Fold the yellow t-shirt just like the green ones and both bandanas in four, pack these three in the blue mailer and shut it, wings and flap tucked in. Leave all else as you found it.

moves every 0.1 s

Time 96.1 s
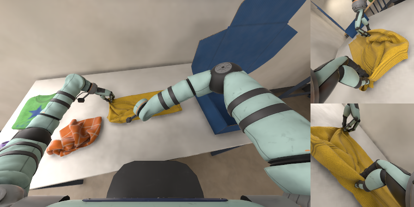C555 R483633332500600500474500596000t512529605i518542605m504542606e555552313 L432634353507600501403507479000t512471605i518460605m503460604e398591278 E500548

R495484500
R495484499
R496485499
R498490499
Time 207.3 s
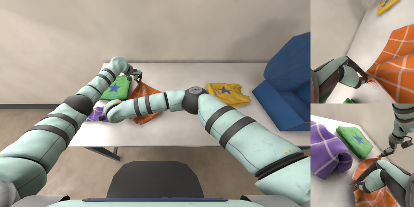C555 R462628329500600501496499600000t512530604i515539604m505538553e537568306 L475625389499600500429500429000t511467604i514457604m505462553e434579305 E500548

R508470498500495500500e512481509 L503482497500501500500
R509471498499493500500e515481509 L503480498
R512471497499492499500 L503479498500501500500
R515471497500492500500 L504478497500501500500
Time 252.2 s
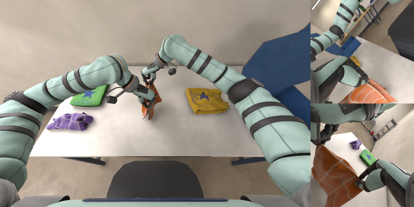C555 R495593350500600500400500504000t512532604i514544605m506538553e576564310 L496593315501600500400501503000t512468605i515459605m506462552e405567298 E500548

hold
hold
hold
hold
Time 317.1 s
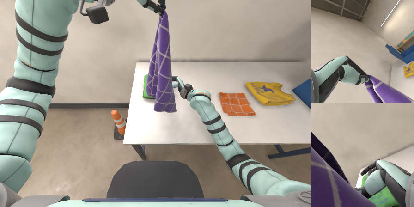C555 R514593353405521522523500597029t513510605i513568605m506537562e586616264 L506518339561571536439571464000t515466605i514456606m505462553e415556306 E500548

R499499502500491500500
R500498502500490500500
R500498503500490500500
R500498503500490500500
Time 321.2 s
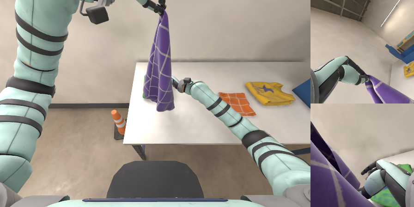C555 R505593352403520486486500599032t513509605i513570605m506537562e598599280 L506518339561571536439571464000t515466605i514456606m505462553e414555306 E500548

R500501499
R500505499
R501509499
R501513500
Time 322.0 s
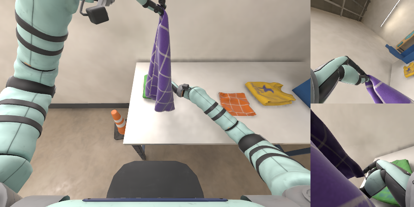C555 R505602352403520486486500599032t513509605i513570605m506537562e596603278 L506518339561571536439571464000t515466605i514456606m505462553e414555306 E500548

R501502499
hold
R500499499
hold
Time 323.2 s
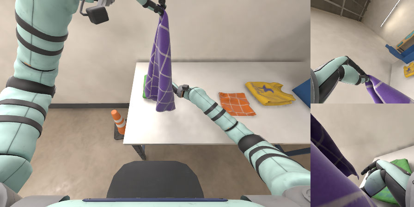C555 R506603352403520486486500599032t513509605i513570605m506537562e596604277 L506518339561571536439571464000t515466605i514456606m505462553e414555306 E500548

hold
hold
hold
hold
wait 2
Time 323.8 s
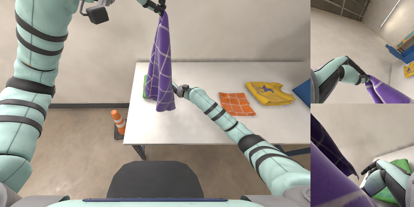C555 R506603352403520486486500599032t513509605i513570605m506537562e596604277 L506518339561571536439571464000t515466605i514456606m505462553e414555306 E500548

hold
hold
hold
hold
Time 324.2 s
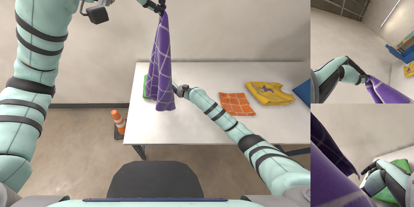C555 R506603352403520486486500599032t513509605i513570605m506537562e596604277 L506518339561571536439571464000t515466605i514456606m505462553e414555306 E500548

hold
hold
hold
hold
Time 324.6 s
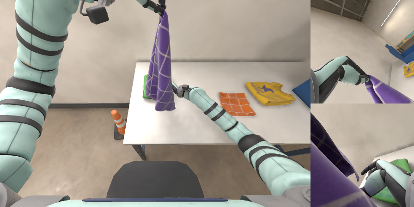C555 R506603352403520486486500599032t513509605i513570605m506537562e596604277 L506518339561571536439571464000t515466605i514456606m505462553e414555306 E500548

hold
hold
hold
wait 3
R500495499
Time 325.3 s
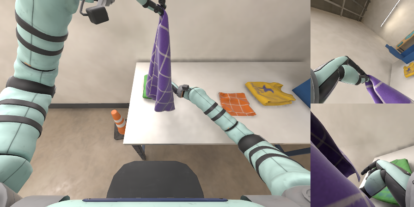C555 R506603352403520486486500599032t513509605i513570605m506537562e596604277 L506518339561571536439571464000t515466605i514456606m505462553e414555306 E500548

R500492498
R500489498
R501486498500501500500
R501485498
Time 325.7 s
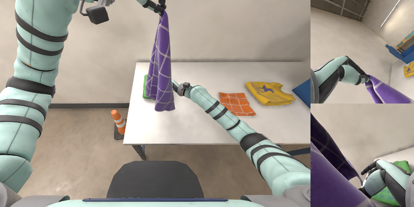C555 R506599352403521487487500599032t513509605i513570605m506537562e598602278 L506518339561571536439571464000t515466605i514456606m505462553e414555306 E500548

R501485497
R501488498
R500491498
R500495499
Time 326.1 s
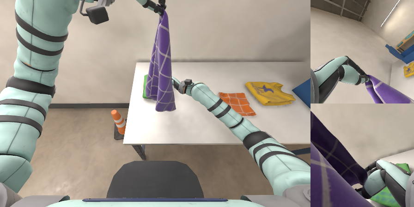C555 R506595352403521487487500599032t513509605i513570605m506537562e599600279 L506518339561571536439571464000t515466605i514456606m505462553e414555306 E500548

R500498499500501500500
hold
hold
hold
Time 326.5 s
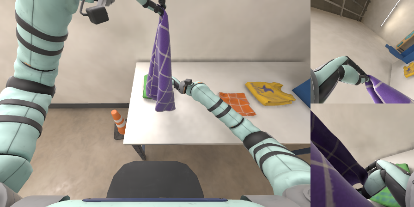C555 R506594352403520488488500599032t513509605i513570605m506537562e599600279 L506518339561571536439571464000t515466605i514456606m505462553e414555306 E500548

hold
hold
hold
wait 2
R500498499t500503500i500498500
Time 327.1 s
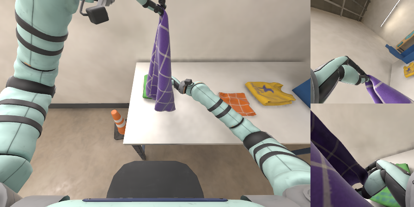C555 R506594352403520488488500599032t513509605i513570605m506537562e599600279 L506518339561571536439571464000t515466605i514456606m505462553e414555306 E500548

Rt500506500i500495500
R500498499
R500498499t500505500i500495500
R501497499500501500500t500504500i500495500
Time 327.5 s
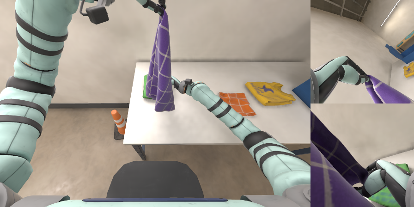C555 R507594352403520488488500599023t513515605i513564605m506537562e599600279 L506518339561571536439571464000t515466605i514456606m505462553e414555306 E500548

Rt500504500i500495500
R500498499500501500500t500504500i500495500
R500498500t500504500i500495500
R500498500501501500500t500504500i500495500
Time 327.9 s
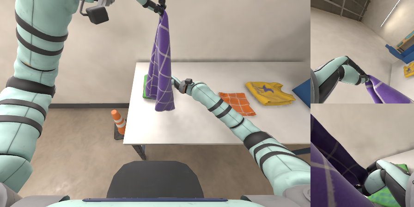C555 R507594353403520490490500599015t513519605i513558605m506537562e599600279 L506518339561571536439571464000t515466605i514456606m505462553e414555306 E500548

R501498499t500504500i500495500
R501498499500501500500t500505500i500495500
Rt500505500i501494500
Rt500505500i501494500
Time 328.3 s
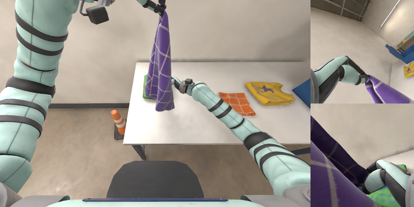C555 R507594353403520491491500600007t513525605i513551606m506537562e600600279 L506518339561571536439571464000t515466605i514456606m505462553e414555306 E500548

Rt500505500i501494500
R500498499t499505500i500494500
Rt499505500i500494500
Rt500505500i501494499
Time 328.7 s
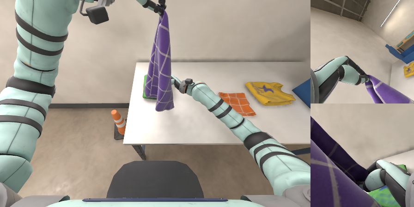C555 R507594353403520491491500600000t512530605i514545606m506537562e600600279 L506518339561571536439571464000t515466605i514456606m505462553e414555306 E500548

Rt500505500i501494499
Rt500506500i501495499
Rt500507499i501494498
Rt501506498
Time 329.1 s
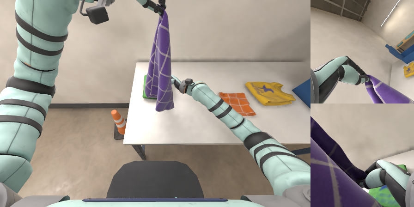C555 R507594353403520491491500600000t512532606i514545606m506537562e600600279 L506518339561571536439571464000t515466605i514456606m505462553e414555306 E500548

Rt501514494i502486494m500500498
Rt503522491i504478490m500500497
Rt503525489i505475488
Ri505476488m500500497
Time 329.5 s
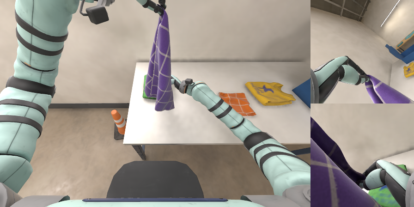C555 R507594353403520491491500600000t512531605i514542605m506537559e600600279 L506518339561571536439571464000t515466605i514456606m505462553e414555306 E500548

hold
Rm500500497
hold
Rm500500497
hold
Rm500500498
Rm500501498
hold
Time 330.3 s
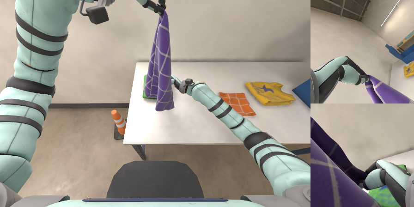C555 R507594353403520491491500600000t512531605i514542605m506538553e600600279 L506518339561571536439571464000t515466605i514456606m505462553e414555306 E500548

hold
hold
R507497498500501498500
R516496497500502496500 L499499498
R524493496500502495500 L499499497500499501500
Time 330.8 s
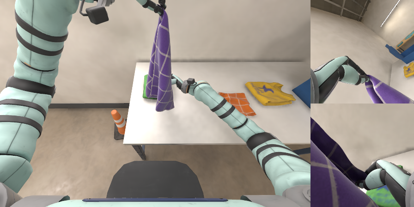C555 R511593352403523492492500600000t512531605i514543605m506538553e603599278 L506518339561571536439571464000t515466605i514456606m505462553e414556306 E500548

R529491496500502494500 L499500497499499501500
R532490494501503493500 L498501497499499501500
R534488493501503492500 L496502497
R533486493500503491500 L495502497500499501500
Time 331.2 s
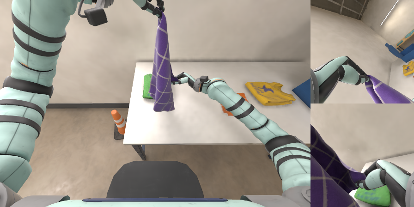C555 R523590351405532497496500600000t512531605i514542605m506538553e614591273 L505519338559572536438569463000t515466605i514456606m505462553e413555305 E500548

R532485493501502491500e522479490 L495502497499498502500
R530484492503500490500 L495504497499498502500
R529482491505498487500 L494505496499498502500
R528479490507496486500 L493506496498497502500
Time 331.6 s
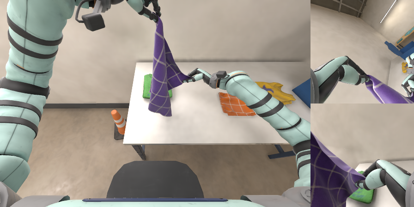C555 R539584348413549500498496600000t512531605i514542605m506538553e624580268 L503522337556574537438567460000t515466605i514456606m505462553e410555304 E500548

R527476488508495485500 L492508496498497502500e495505497
R526475487508495484500 L491509496499497502500
R524474487507495485500 L490510496499497502500
R522474487507495485500 L490510496498497502500
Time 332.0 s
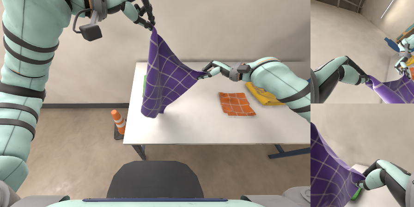C555 R552574343426568501489486598000t512531605i514543605m506538553e632565263 L499526336552576538438564455000t514466605i514456606m505462553e407557302 E500548

R518474487508495485500 L491510496498497503500
R514474489509497486500 L493510496498496503500
R510476490510499486500 L494510496498496502500
R508477490511500486500t503526489 L494509496498497502500
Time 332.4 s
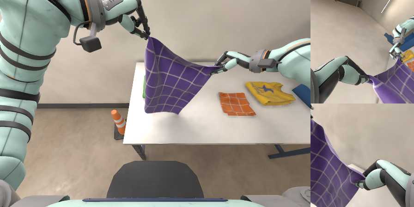C555 R559564339443582509480476595000t512531605i514543605m506538553e635552258 L496532335547579538438561450000t514466605i514456606m505462553e404557300 E500548

R507477490511501487500 L494508496498497502500
R506477491511502488500e502482490 L495508496498497502500
R506477491512502488500 L496509496498497503500
R505477491512502488500 L496509497498497503500
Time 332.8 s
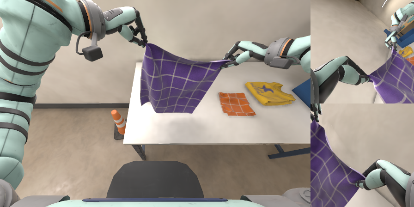C555 R563556336458588523477465591000t512531605i514543605m506538553e637542252 L494536334544582538439558446000t514466605i514456606m505462553e401557299 E500548

R503478492512502488500 L497509497499497502500
R501480493511502488500 L497508497499497502500
R501482493510502489500 L497507497498497502500
R500485495508502492500 L498505497498498501500
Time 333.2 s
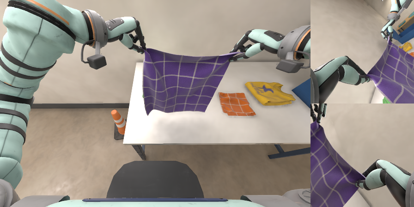C555 R565546334477588542472453584000t512532605i514543605m506538553e636535248 L493541333538584538440554441000t514466605i514456606m505462553e400557298 E500548

R499489496506501495500 L499503498499498501500
R500493497504500497500 L499501499
hold
hold
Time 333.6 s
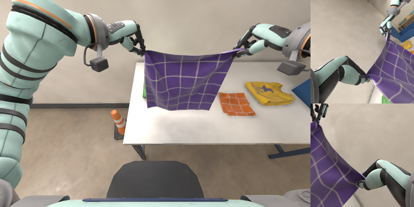C555 R565543333482586547470450581000t512532605i514543605m506538553e636534248 L493542333537585538440553440000t514466605i514456606m505462553e400557298 E500548

hold
hold
hold
hold
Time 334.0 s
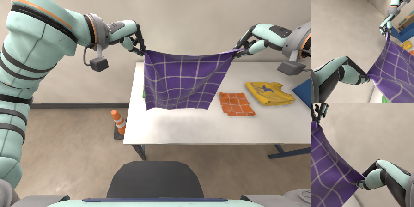C555 R565543333482586547470450581000t512532605i514543605m506538553e636534248 L493542333537585538440553440000t514466605i514456606m505462553e400557298 E500548

hold
hold
hold
hold
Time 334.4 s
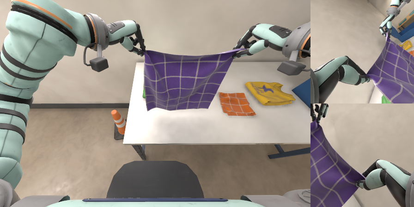C555 R565543333482586547470450581000t512532605i514543605m506538553e636534248 L493542333537585538440553440000t514466605i514456606m505462553e400557298 E500548

hold
hold
hold
hold
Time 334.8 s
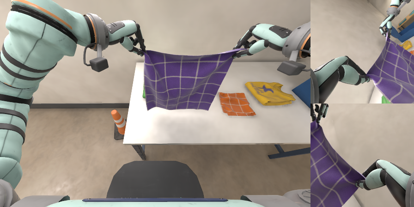C555 R565543333482586547470450581000t512532605i514543605m506538553e636534248 L493542333537585538440553440000t514466605i514456606m505462553e400557298 E500548

hold
hold
hold
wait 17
R499498498
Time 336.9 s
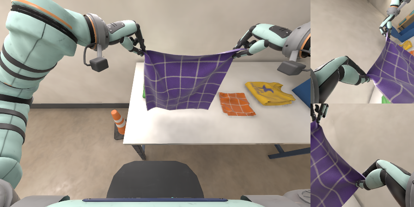C555 R565543333482586547470450581000t512532605i514543605m506538553e636534248 L493542333537585538440553440000t514466605i514456606m505462553e400557298 E500548

R498498498 L498499499 B499499500
R497499499 L497499499 B499498500
R497499499 L496498499 B499497500
R496499500 L495498501 B498495500
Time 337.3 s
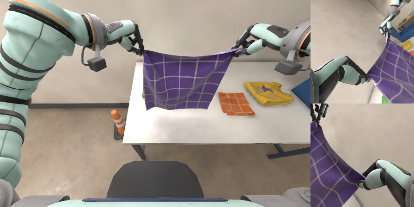C555 R564543333482586547470450581000t512532605i514543605m506538553e635532248 L491542333537585538440553440000t514466605i514456606m505462553e399557297 E500548

R495499500 L494499501 B498494500
R495498500 L494499501 B498494500
R493499502 L493498502 B497493500
R491498502 L491498502e498506497 B497492500
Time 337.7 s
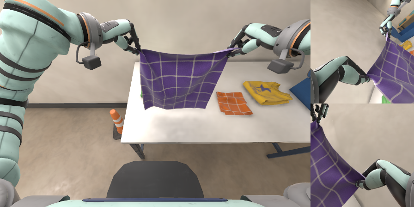C555 R561543334482586547470450581000t512532605i514543605m506538553e635534253 L488542334537585538440553440000t514466605i514456606m505462553e397558296 E500548

R490498502 L490499502e496506495 B496491500
R490499502 L490499502 B496490500
R489498502 L489498502 B496489500
R489498503 L489498503 B496489500
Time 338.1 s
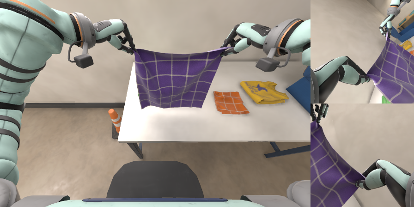C555 R556544336482586547470450581000t512532605i514543605m506538553e633538261 L484542336537585538440553440000t514466605i514456606m505462553e394559293 E500548

R488499504 L488499504 B495488500
R486499504 L486499504 B495487500
R486498503 L486498503 B495487500
R486498503 L486498504 B494486500
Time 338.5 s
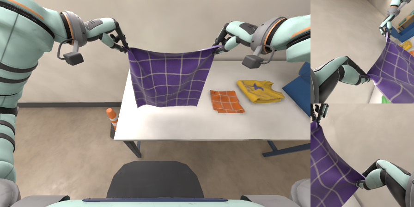C555 R550544338482586547470450581000t512532605i514543605m506538553e630541270 L478542338537585538440553440000t514466605i514456606m505462553e390560290 E500548

R486499504 L485499505 B494486500
R486499504 L486499504 B494486500
R484498505 L485499504 B494485500
R484498505 L484499505 B494484500
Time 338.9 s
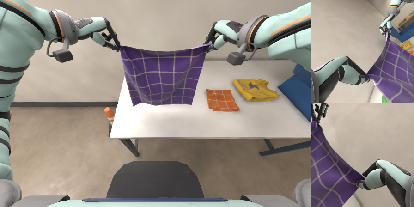C555 R543544341482586547470450581000t512532605i514543605m506538553e625543279 L471542341537585538440553440000t514466605i514456606m505462553e387561286 E500548

R485499504 L484498505e496506494 B494485500
R485499504 L485498504 B494485500
R483498504 L484499504 B494484500
R484498504 L484498505 B494484500
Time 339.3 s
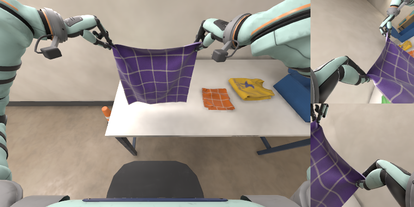C555 R537544343482586547470450581000t512532605i514543605m506538553e620544287 L465542343537585538440553440000t514466605i514456606m505462553e386563282 E500548

R485498505 L485498505 B494485500
R485498505 L485498504 B494485500
R484498504 L484499505 B494485500
R485499504 L485499505 B494485500
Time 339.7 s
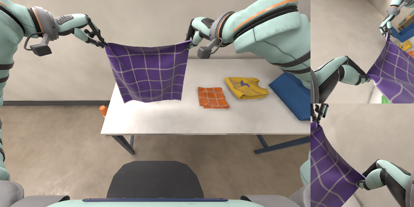C555 R529543346482586547470450581000t512532605i514543605m506538553e613544294 L457542346537585538440553440000t514466605i514456606m505462553e383563280 E500548

R486498504 L486498504 B494485500
R486498504 L486499504 B494486500
R487498504 L487499504 B494486500
R487499503 L487498504 B495487500
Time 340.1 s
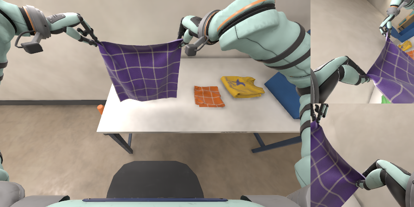C555 R523543349482587547470450581000t512532605i514543605m506538553e607544299 L451542348537585538440553440000t514466605i514456606m505462553e382564278 E500548

R488499503 L488498503 B495488500
R488499504 L488499504 B495488500
R489498503 L489499503 B496489500
R490498502 L490498502 B496490500
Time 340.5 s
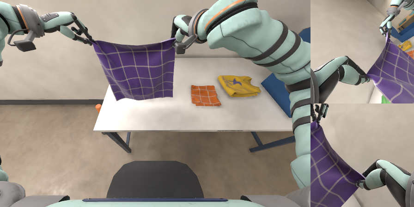C555 R518543350482586547470450581000t512532605i514543605m506538553e602544302 L446542350537585538440553440000t514466605i514456606m505462553e381564276 E500548

R491499502 L490498502 B496490500
R491499501 L491498502 B497491500
R493498501 L493499502 B497492500
R494498502 L494499502 B497493500
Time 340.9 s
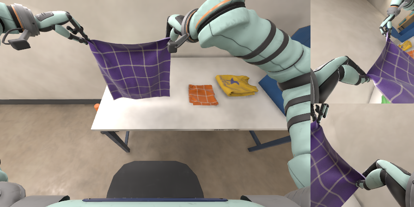C555 R514544352482587547470450581000t512532605i514543605m506538553e598544304 L442542352537585538440553440000t514466605i514456606m505462553e381564275 E500548

R495498501 L495498501e502504502 B498494500
R495498500 L495498500 B498495500
R496499501 L496499501 B498496500
R497499500 L498498500 B499497500
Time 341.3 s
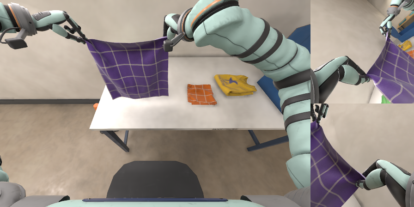C555 R512543353482586547470450581000t512532605i514543605m506538553e596544305 L440542352537585538440553440000t514466605i514456606m505462553e381565275 E500548

L499498499
B499499500
R500498499
hold
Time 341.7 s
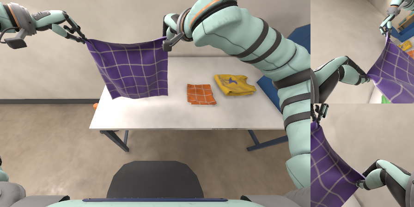C555 R512543353482586547470450581000t512532605i514543605m506538553e596544306 L439542352537585538440553440000t514466605i514456606m505462553e382565275 E500548

hold
hold
hold
hold
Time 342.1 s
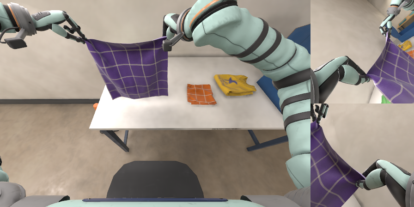C555 R512543353482586547470450581000t512532605i514543605m506538553e596544306 L439542353537585538440553440000t514466605i514456606m505462553e382565275 E500548

hold
hold
hold
hold
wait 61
